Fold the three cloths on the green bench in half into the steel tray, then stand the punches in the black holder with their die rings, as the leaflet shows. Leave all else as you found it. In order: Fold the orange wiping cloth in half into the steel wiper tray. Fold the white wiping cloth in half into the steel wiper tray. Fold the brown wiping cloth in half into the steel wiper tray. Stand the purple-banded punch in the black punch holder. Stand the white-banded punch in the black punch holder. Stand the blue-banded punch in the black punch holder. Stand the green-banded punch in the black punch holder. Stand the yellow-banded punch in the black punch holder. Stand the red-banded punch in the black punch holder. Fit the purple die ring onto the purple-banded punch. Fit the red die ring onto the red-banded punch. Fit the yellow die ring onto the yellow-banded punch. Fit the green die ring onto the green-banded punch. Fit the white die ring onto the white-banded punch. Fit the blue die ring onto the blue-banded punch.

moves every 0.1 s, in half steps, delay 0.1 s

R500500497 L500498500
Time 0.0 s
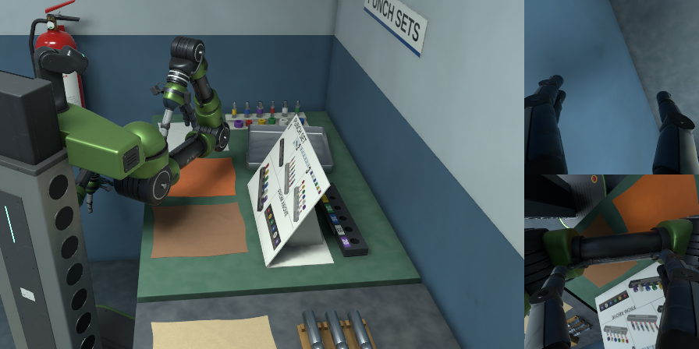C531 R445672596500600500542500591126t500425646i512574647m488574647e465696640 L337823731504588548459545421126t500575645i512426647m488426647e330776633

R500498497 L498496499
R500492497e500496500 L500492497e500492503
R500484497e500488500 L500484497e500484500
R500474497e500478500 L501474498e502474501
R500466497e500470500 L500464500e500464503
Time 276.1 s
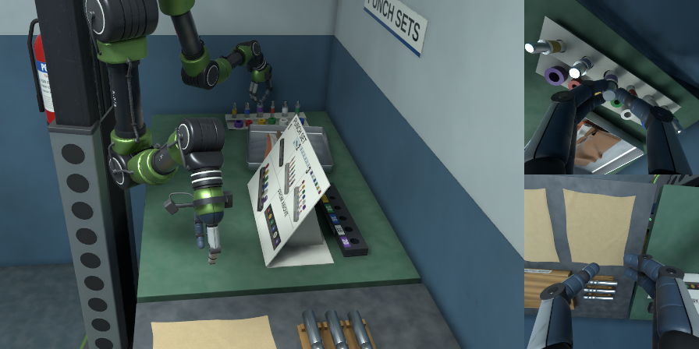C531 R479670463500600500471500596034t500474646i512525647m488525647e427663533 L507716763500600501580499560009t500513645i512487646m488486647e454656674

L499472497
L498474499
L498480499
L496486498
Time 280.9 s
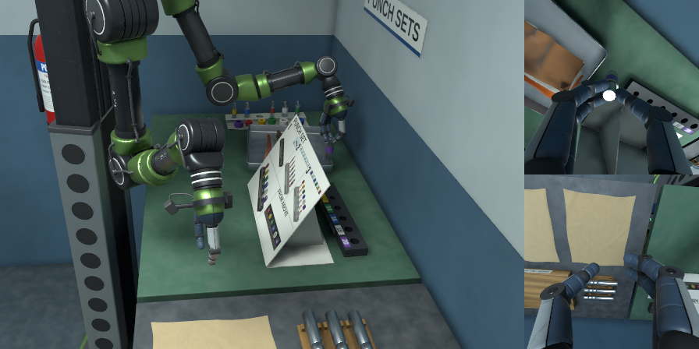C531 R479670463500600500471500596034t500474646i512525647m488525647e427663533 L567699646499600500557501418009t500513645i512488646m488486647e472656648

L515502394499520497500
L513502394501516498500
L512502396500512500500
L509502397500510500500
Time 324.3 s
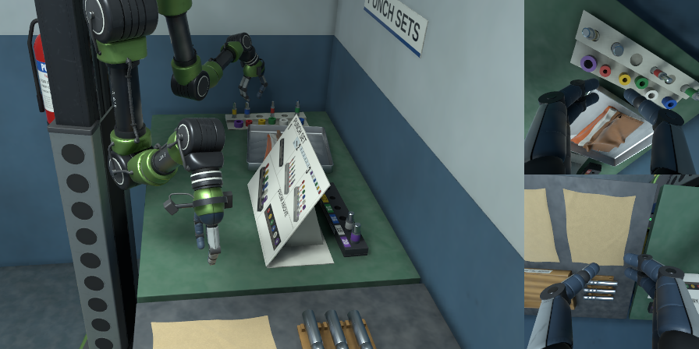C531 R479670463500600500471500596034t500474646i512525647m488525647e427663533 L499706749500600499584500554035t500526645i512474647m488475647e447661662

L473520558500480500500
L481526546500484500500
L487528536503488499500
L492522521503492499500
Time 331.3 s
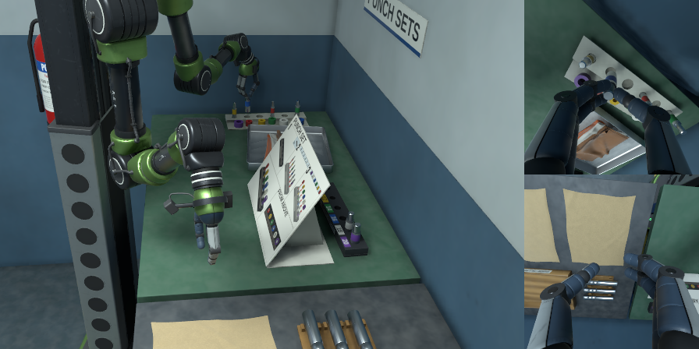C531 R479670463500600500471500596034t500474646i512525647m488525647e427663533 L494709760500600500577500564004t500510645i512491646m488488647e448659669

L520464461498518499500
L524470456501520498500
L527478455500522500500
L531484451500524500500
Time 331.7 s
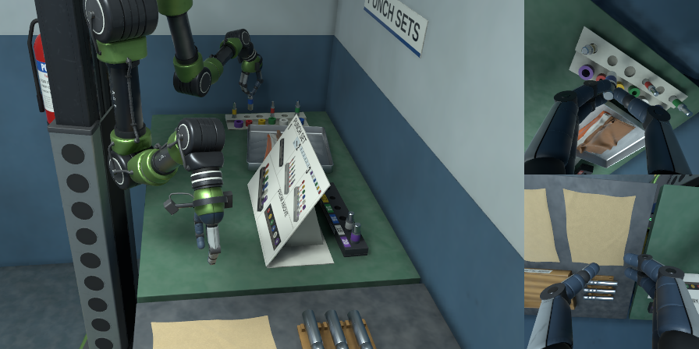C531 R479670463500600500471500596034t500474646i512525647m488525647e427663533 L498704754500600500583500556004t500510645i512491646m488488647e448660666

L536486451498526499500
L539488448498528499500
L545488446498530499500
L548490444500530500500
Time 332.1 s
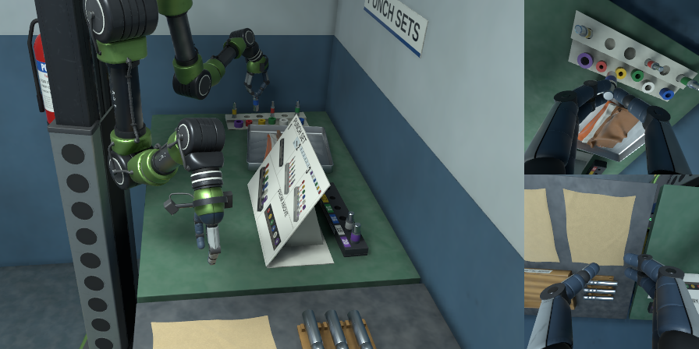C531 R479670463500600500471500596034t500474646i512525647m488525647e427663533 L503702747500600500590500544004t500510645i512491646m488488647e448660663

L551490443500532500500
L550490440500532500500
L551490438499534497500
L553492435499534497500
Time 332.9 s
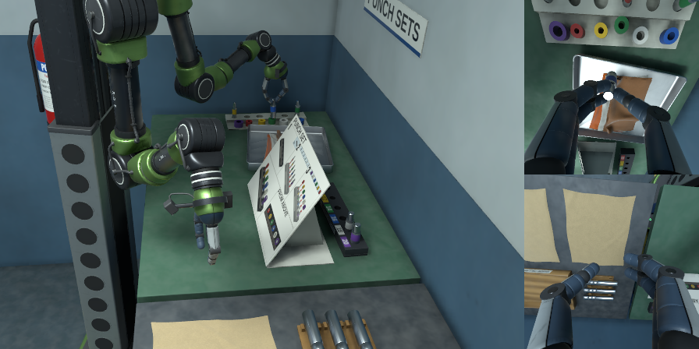C531 R479670463500600500471500596034t500474646i512525647m488525647e427663533 L521700727500600500600500509004t500510645i512491646m488488647e451661659

L557494426498538499500i500508497m500514494
L557494426498538499500
L558494424498540499500
L557494421498540499500
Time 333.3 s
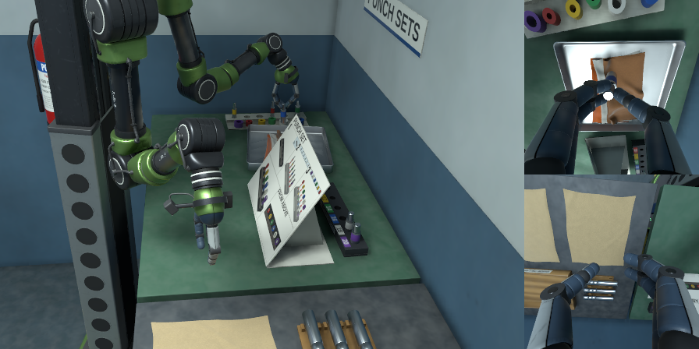C531 R479670463500600500471500596034t500474646i512525647m488525647e427663533 L530699715500600500599500488004t500510645i512491646m488488647e453661658

L557494421498540499500
L556494419498540499500
L556496416498540499500
L553496412501542498500
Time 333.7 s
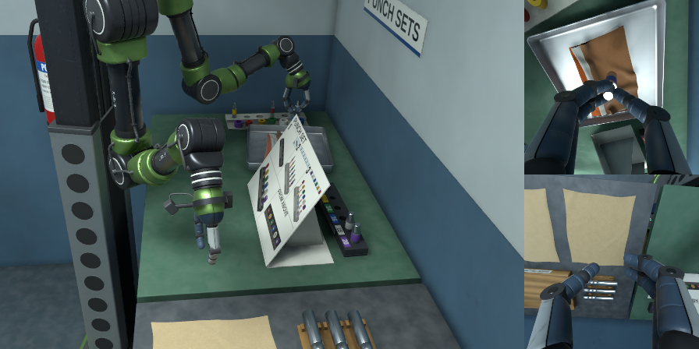C531 R479670463500600500471500596034t500474646i512525647m488525647e427663533 L540699703500600499594500466004t500510645i512491646m488488647e457660657

L551496412501540498500
L551496407498538499500
L548498403498536499500
L546498400498536499500
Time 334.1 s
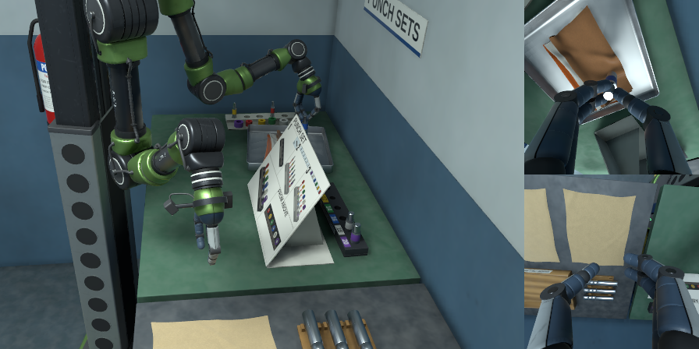C531 R479670463500600500471500596034t500474646i512525647m488525647e427663533 L549699688500600500584500445004t500510645i512491646m488488647e461659655

L545500397500534500500
L542500394500534500500
L539502392498534499500
L537502391498532499500
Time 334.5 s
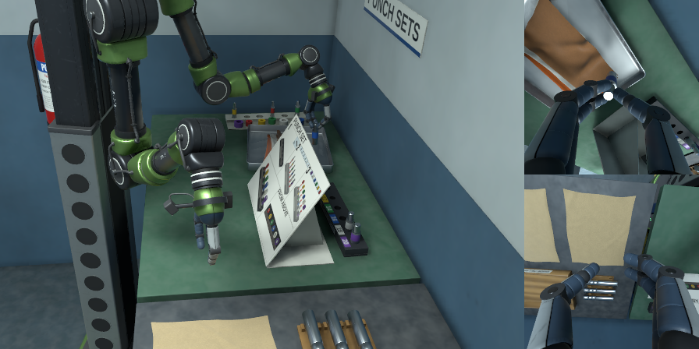C531 R479670463500600500471500596034t500474646i512525647m488525647e427663533 L557699672499600500571500430004t500510645i512491646m488488647e465658653

L535502390498532499500
L531502390498532499500
L525504392498532499500
L522502394498528499500
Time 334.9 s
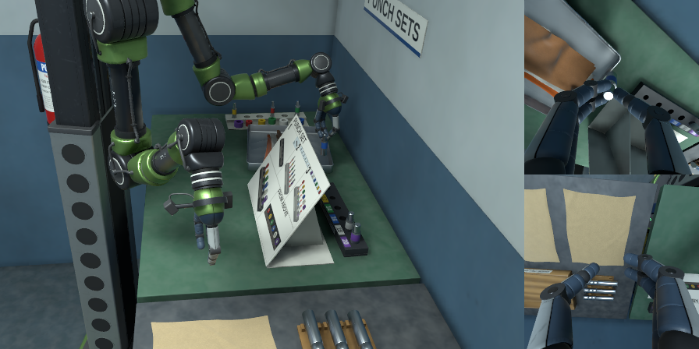C531 R479670463500600500471500596034t500474646i512525647m488525647e427663533 L563700654499600500557500418004t500510645i512491646m488488647e470657649

L521502396501526498500
L516502396500520500500
L511504398500516500500
L508504399498512499500
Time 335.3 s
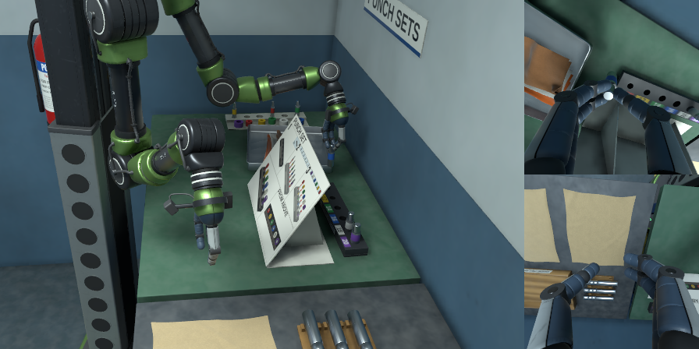C531 R479670463500600500471500596034t500474646i512525647m488525647e427663533 L567701637500600500544500410004t500510645i512491646m488488647e474656645

L505504402498512499500
L504504403498510499500
L501504404500510500500
L502506407500510500500
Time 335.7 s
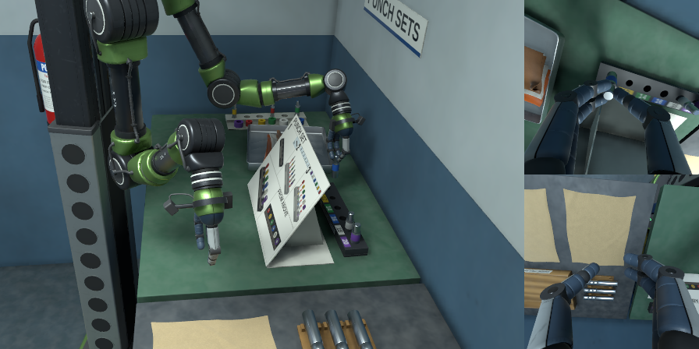C531 R479670463500600500471500596034t500474646i512525647m488525647e427663533 L569702621499600500538500408004t500510645i512491646m488488647e476655640

L501506409498510499500
L501506413498510499500
L501508418498510499500
L501508422500510500500
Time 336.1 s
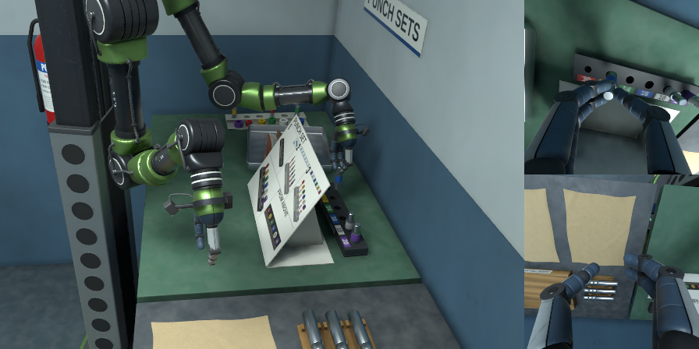C531 R479670463500600500471500596034t500474646i512525647m488525647e427663533 L569704606499600500533500406004t500510645i512491646m488488647e478654635

L504508426500510500500
L504510430500512500500
L505512433498514499500
L503512437498516499500t500489495m500515493
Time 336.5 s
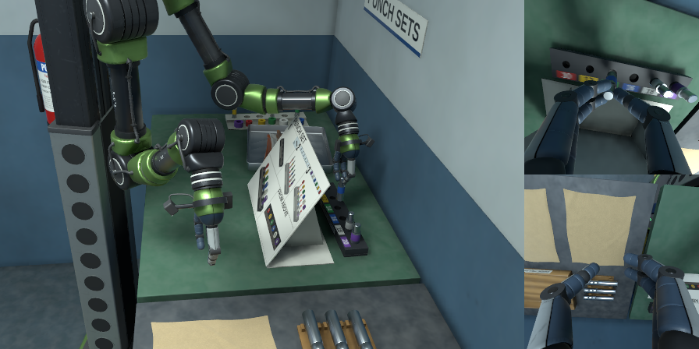C531 R479670463500600500471500596034t500474646i512525647m488525647e427663533 L570706593499600500527500404004t500510645i512491646m488488647e481652631

L503514441498514499500
L505512446499514497500
L503512454500512500500
L503508468
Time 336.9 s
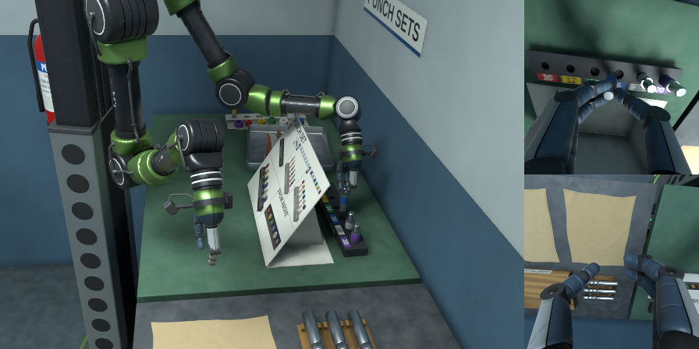C531 R479670462500600500471500596034t500474646i512525647m488525647e427663533 L571708583499600500519500402004t500510645i512491646m488488647e485649627

L499504484500504500500
hold
hold
L497496501
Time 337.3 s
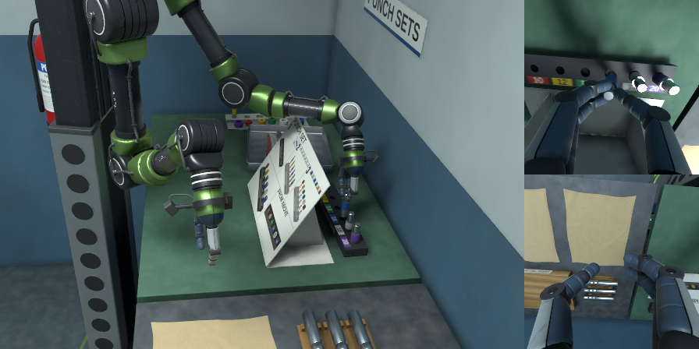C531 R479670462500600500471500596034t500474646i512525647m488525647e427663533 L571710579499600500516500401004t500510645i512491646m488488647e487647625

hold
hold
hold
L498496504
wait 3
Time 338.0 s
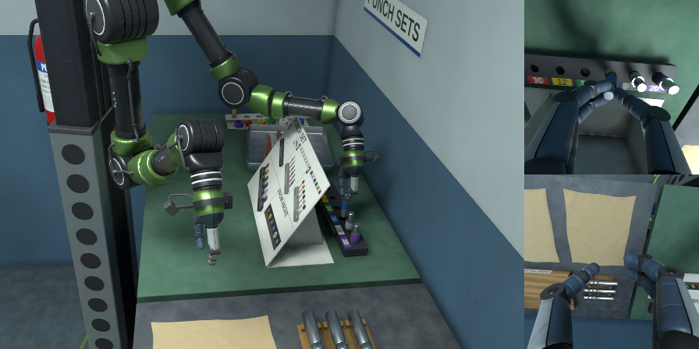C531 R479670462500600500471500596034t500474646i512525647m488525647e427663533 L571709579499600500516500401004t500510645i512491646m488488647e487647625

L499498502
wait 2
L497498501
L497500501
L497502501503500499500
L497504501504500500500
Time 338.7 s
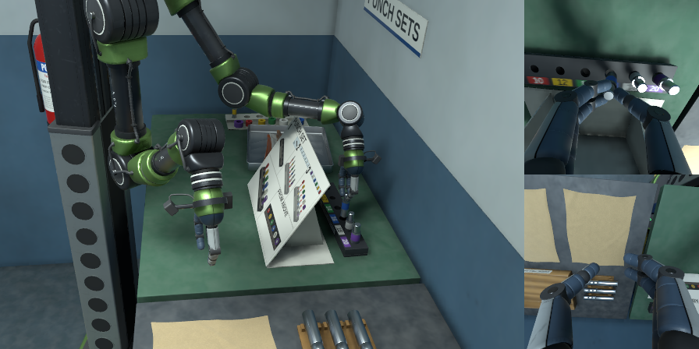C531 R479670462500600500471500596034t500474646i512525647m488525647e427663533 L571710579499600500516500401004t500510645i512491646m488488647e487647625

L497506501504500500500
L497506501504500500500
L497506501504500500500
L499504502504500500500
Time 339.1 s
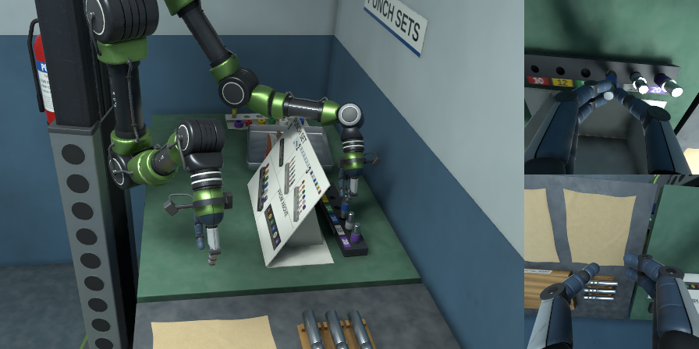C531 R479670462500600500471500596034t500474646i512525647m488525647e427663533 L571711579499600502516502401004t500510645i512491646m488488647e487647624

hold
hold
L497498501
hold
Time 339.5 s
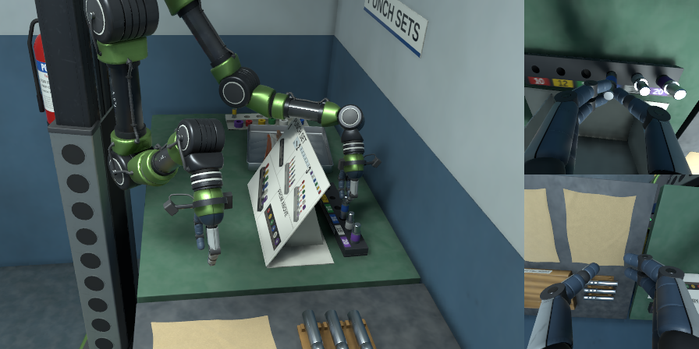C531 R479670462500600500471500596034t500474646i512525647m488525647e427663533 L571712579499600504516504401004t500510645i512491646m488488647e488646623

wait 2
L496498503
L496500503
L496502503
L498504504
L496506503
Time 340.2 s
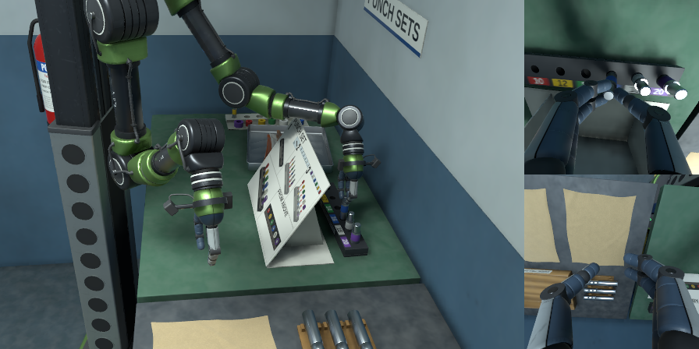C531 R479670462500600500471500596034t500474646i512525647m488525647e427663533 L571712579499600504516504401004t500510645i512491646m488488647e488647623

L498506504
L497506501
L497506501
L497506501
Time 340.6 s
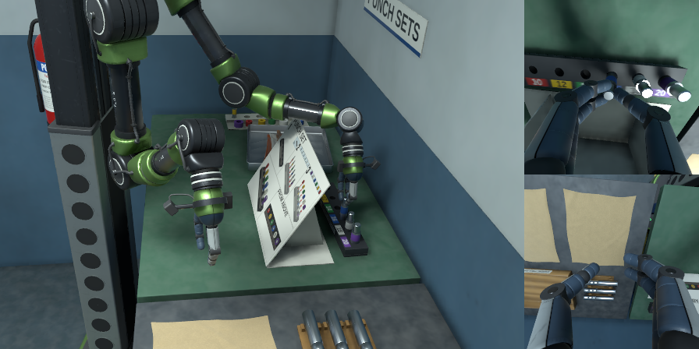C531 R479670462500600500471500596034t500474646i512525647m488525647e427663533 L571714579499600504516504401004t500510645i512491646m488488647e488647623

L499506502
L499506502
L499506502
L497506501
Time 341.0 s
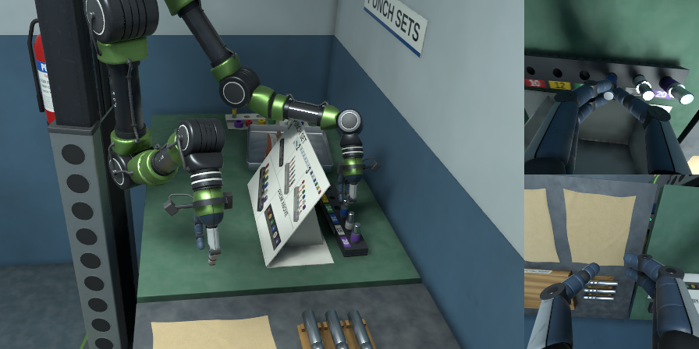C531 R479670462500600500471500596034t500474646i512525647m488525647e427663533 L571715579499600504516504401004t500510645i512491646m488488647e488646623

L497506501
L497506501
L497504501
L499504502
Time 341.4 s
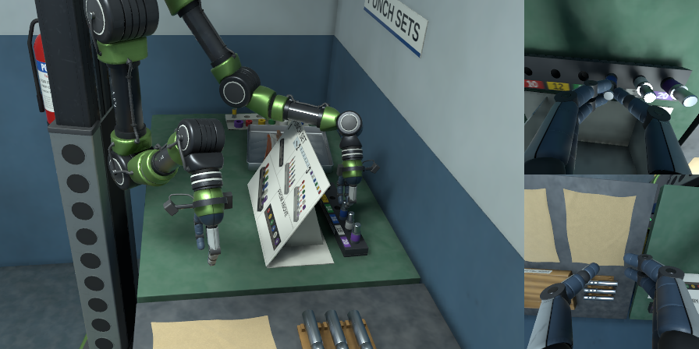C531 R479670462500600500471500596034t500474646i512525647m488525647e427663533 L571717579499600504516504401004t500510645i512491646m488488647e488646623

L499506502
L499506502
L496508503
L497496501
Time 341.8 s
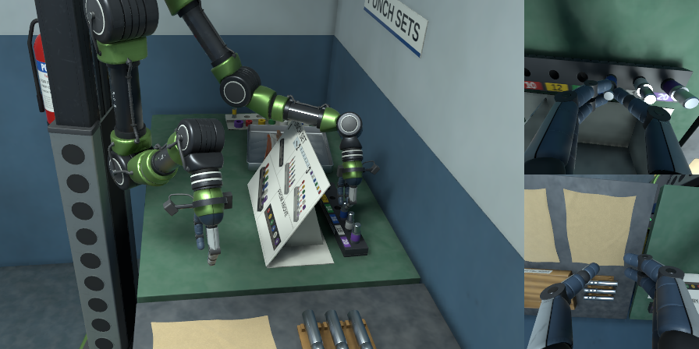C531 R479670462500600500471500596034t500474646i512525647m488525647e427663533 L571718579499600504516504401003t500511645i512491646m488489646e489646623

L496496503
hold
hold
hold
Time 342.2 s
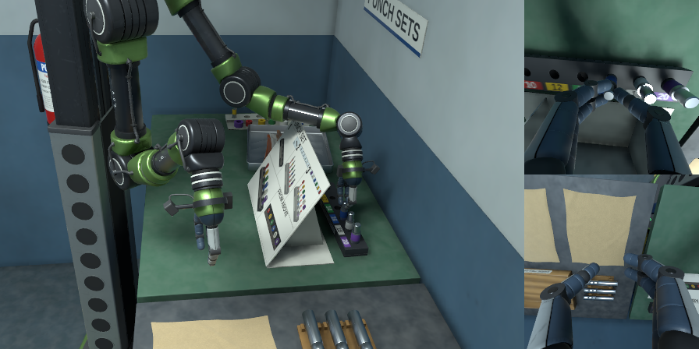C531 R479670462500600500471500596034t500474646i512525647m488525647e427663533 L571718579499600504516504401003t500511645i512491646m488489646e488646623

hold
Lt500492497i500505498m500511495
L499498502t500497499i500502500m500504499
Lt500501500i500499500m500499500
Lt500502500i500498500m500498500
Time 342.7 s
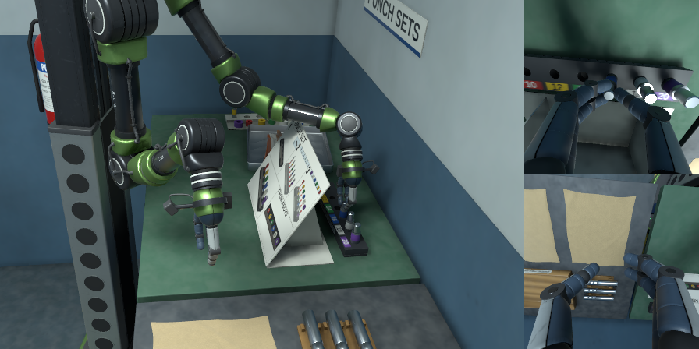C531 R479670462500600500471500596034t500474646i512525647m488525647e427663533 L571717579499600504516504401004t500511645i512491646m488488647e488646623

Lt500503500i500497500m500497500
Lt500504500i500495500m500496500
Lt500512500i500486500m500488499
Lm500488499
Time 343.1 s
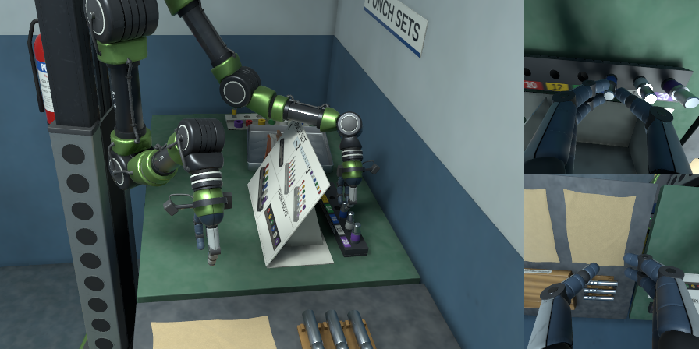C531 R479670462500600500471500596034t500474646i512525647m488525647e427663533 L571717579499600504516504401011t500515645i512488646m488485647e488646623

Li500491500m500493500
Lm500498500
hold
Lm500501500
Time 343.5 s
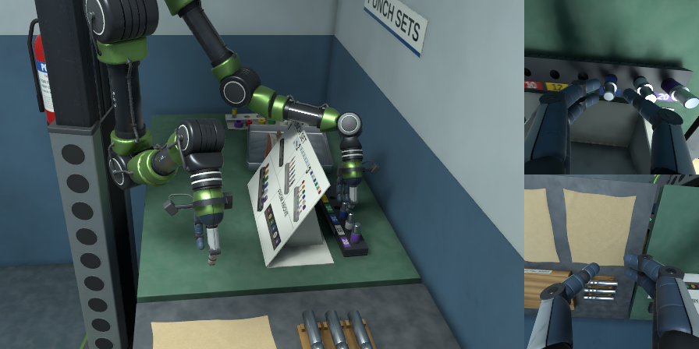C531 R479670462500600500471500596034t500474646i512525647m488525647e427663533 L571717579499600504516504401033t500525645i512476646m488475646e488646623

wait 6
L496492503
L496486503
L497478501
L497474501
L497472501
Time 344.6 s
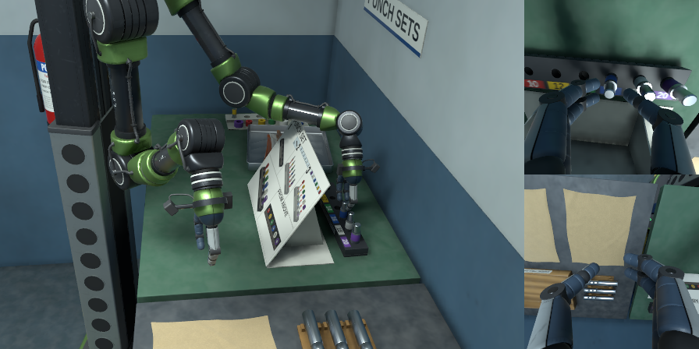C531 R479670462500600500471500596034t500474646i512525647m488525647e427663533 L571716579499600504516504401032t500525645i512476646m488476646e488646623

L496472503
L499472502
L499476502
L499482502
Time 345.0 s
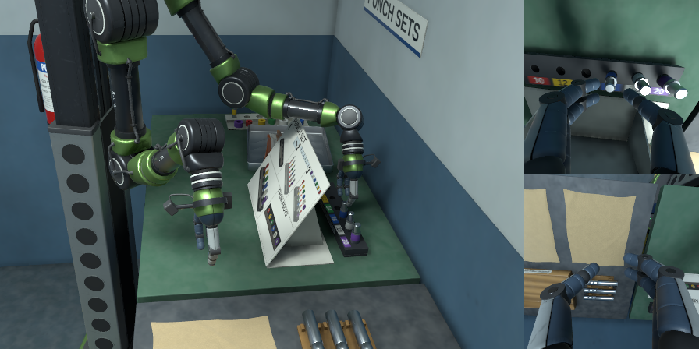C531 R479670462500600500471500596034t500474646i512525647m488525647e427663533 L571712579499600504516504401032t500525645i512476646m488476646e487647624

hold
hold
hold
hold
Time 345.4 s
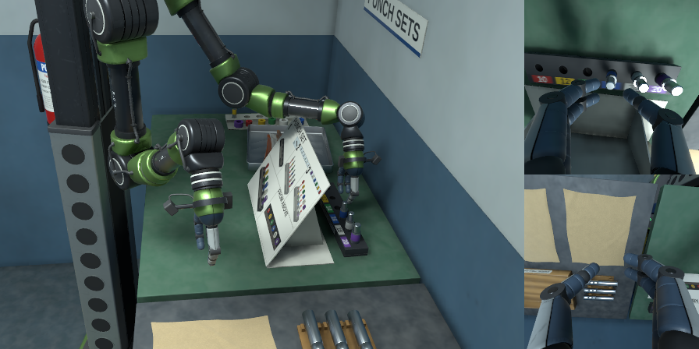C531 R479670462500600500471500596034t500474646i512525647m488525647e427663533 L571709579499600504516504401032t500525645i512476646m488476646e487647624

L497494519498496499500
L495490536498492499500
L495486554496488500500
L495484560494484499500
L494486566494482499500
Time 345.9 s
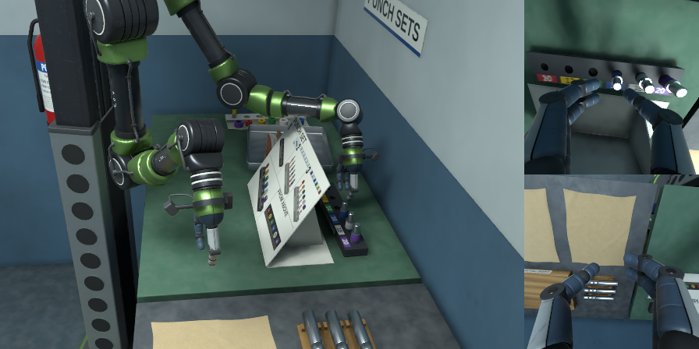C531 R479670462500600500471500596034t500474646i512525647m488525647e427663533 L571708583499600503519503402032t500525645i512476646m488476646e485649626

L494488571495482497500
L493490577498484499500
L491492580498486499500
L491492585500488500500
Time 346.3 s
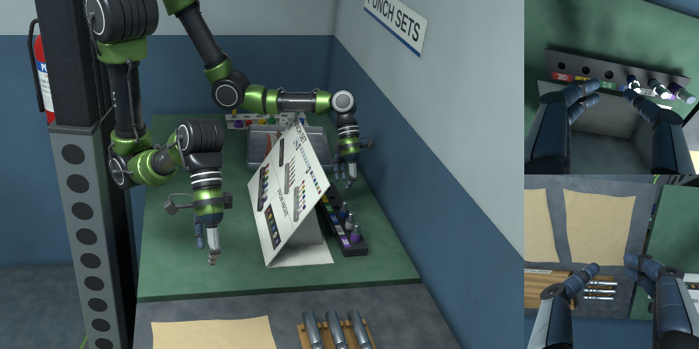C531 R479670463500600500471500596034t500474646i512525647m488525647e427663533 L570707594500600500529500404032t500525645i512476646m488476646e481652631

L489494589500488500500
L486494594500488500500
L486494596500488500500
L486494600500488500500
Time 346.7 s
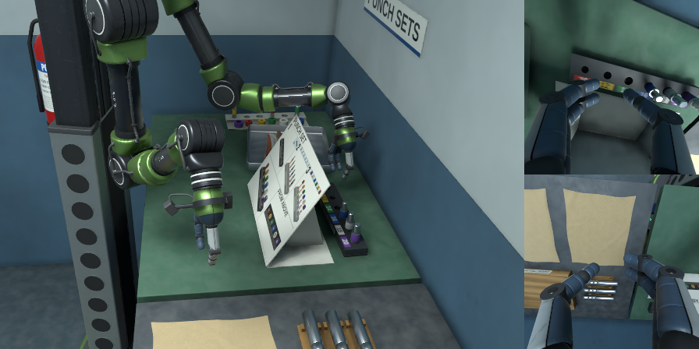C531 R479670463500600500471500596034t500474646i512525647m488525647e427663533 L569706608500600500535500406032t500525645i512476646m488476646e477655636

L486494603502486501500
L485496606502486501500
L486496607502486501500
L487496610500484500500
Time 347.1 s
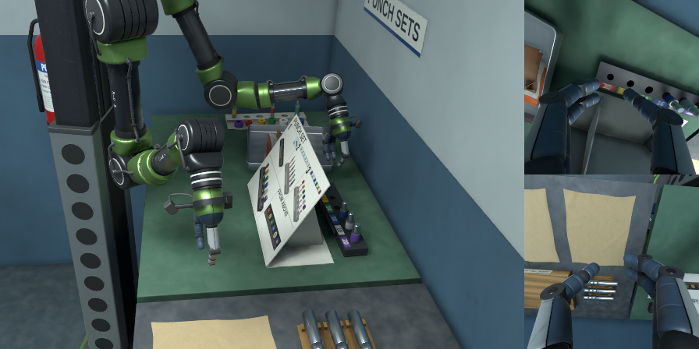C531 R479670463500600500471500596034t500474646i512525647m488525647e427663533 L567705625500600500542500409032t500525645i512476646m488476646e473656641

L488496613500480500500
L489494615500474500500
L490494618502466501500
L494494620502462501500
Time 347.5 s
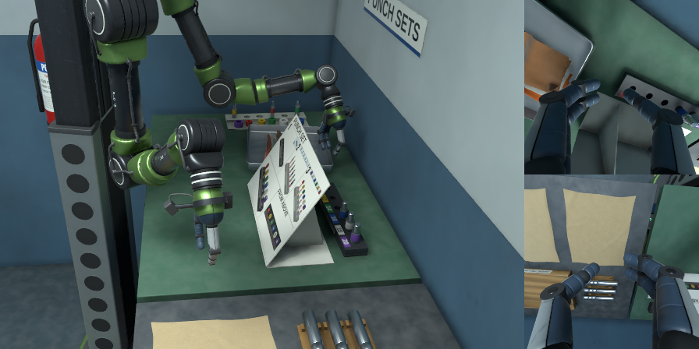C531 R479670463500600500471500596034t500474646i512525647m488525647e427663533 L565704643500600499552499414032t500525645i512476646m488476646e471657646

L495494621502460501500
L497494622500458500500
L497494622501458498500
L495494621501458498500
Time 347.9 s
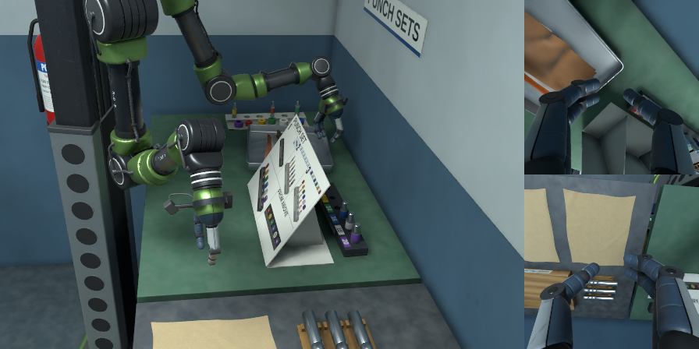C531 R479670463500600500471500596034t500474646i512525647m488525647e427663533 L565704662500600499569500428032t500525645i512476646m488476646e470657651

L494494623503458499500
L491494621502458501500
L490496618502458501500
L488496617502458501500
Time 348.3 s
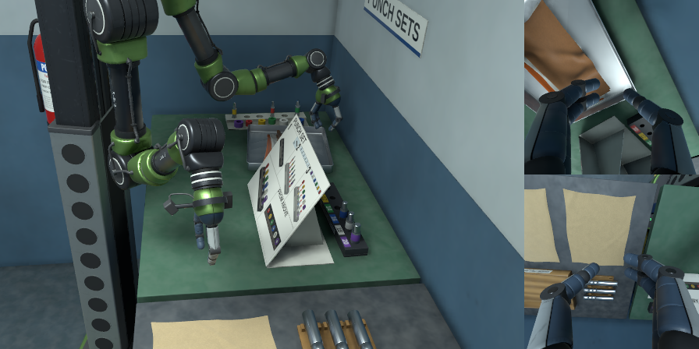C531 R479670463500600500471500596034t500474646i512525647m488525647e427663533 L564703682500600499584500446032t500525645i512476646m488476646e471656657

L485498615500458500500
L479498613501460498500
L476500611501460498500
L473500607503460499500
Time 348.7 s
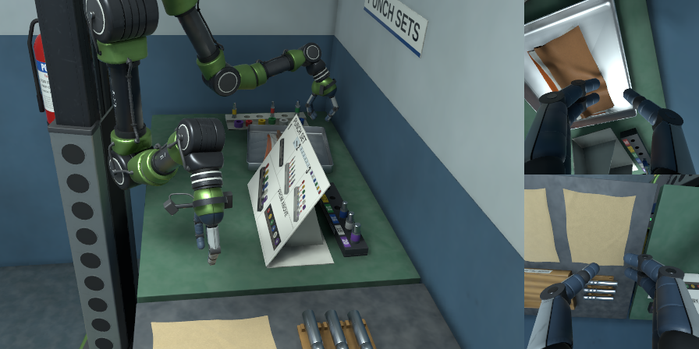C531 R479670463500600500471500596034t500474646i512525647m488525647e427663533 L562703701500600499594500467032t500525645i512476646m488476646e472654663

L472500605502460501500
L470500604502460501500
L469502601502462501500
L469504598500462500500
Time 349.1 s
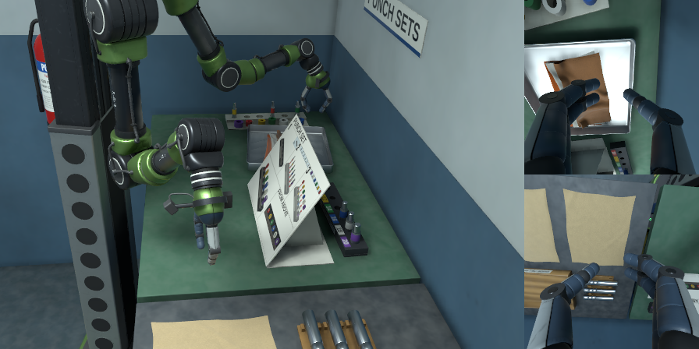C531 R479670463500600500471500596034t500474646i512525647m488525647e427663533 L558703718500600499599500489032t500525645i512476646m488476646e472653668

L472504596501464498500
L473502594501464498500
L473504589502466501500
L477502587502466501500
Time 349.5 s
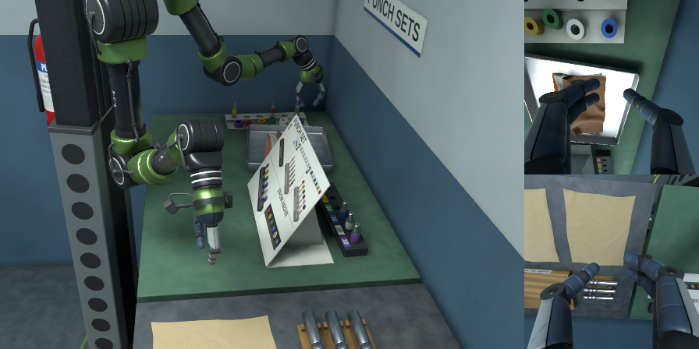C531 R479670463500600500471500596034t500474646i512525647m488525647e427663533 L554704734500600499600500510032t500525645i512476646m488476646e472650674

L478504585502468501500
L483504583503470499500
L484506581503470499500
L486510580500472500500
